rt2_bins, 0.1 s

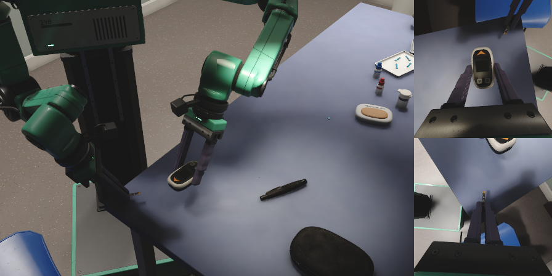R 384 25 27, -1 47 -88, 100 1 0, 5. L 389 166 65, 24 -37 -90, -85 -53 0, 45. Camera 1014 68 706, -74 17 -65, 22 97 -1

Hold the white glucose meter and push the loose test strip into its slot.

0 130 129 128 128 128 142 240 124 121 122 128 130 118 130
